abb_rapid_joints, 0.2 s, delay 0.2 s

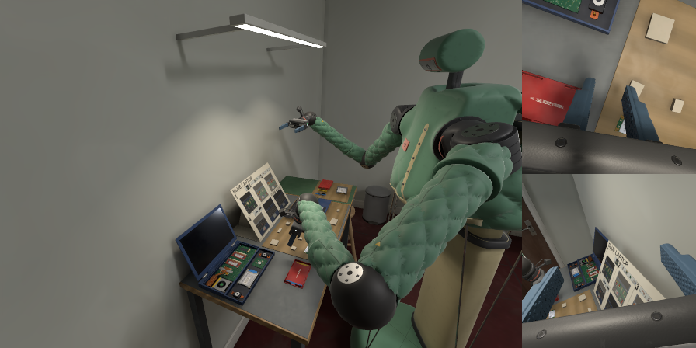R joints 0 49 26 124 -74 59 -35, 635 -442 474, 62 77 -14, 78 -63 2, 110. L joints 66 43 -95 125 -136 77 75, 609 81 92, 32 -7 -95, -22 -98 0, 32. Torso joints 799. Base. Camera 583 939 771, 15 -91 -38, -99 -14 -6
T_ROB_R: MoveAbsJ [0.1,49.1,25.6,123.7,-73.7,58.6,-34.6], vmax, fine, tool0;
T_ROB_R: g_MoveTo 110.0;
T_ROB_L: MoveAbsJ [65.9,43.1,-95.1,124.7,-135.9,77.1,74.8], vmax, fine, tool0;
T_ROB_L: g_MoveTo 32.0;
Set_torso [798.7];
Set_base [0.0,0.0,0.0];

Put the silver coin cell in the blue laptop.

T_ROB_R: MoveAbsJ [0.1,49.2,25.6,123.7,-73.7,58.6,-34.5], vmax, fine, tool0;
T_ROB_L: MoveAbsJ [62.2,42.8,-97.5,132.6,-140.4,83.0,83.8], vmax, fine, tool0;
Set_base [0.1,0.0,0.0];
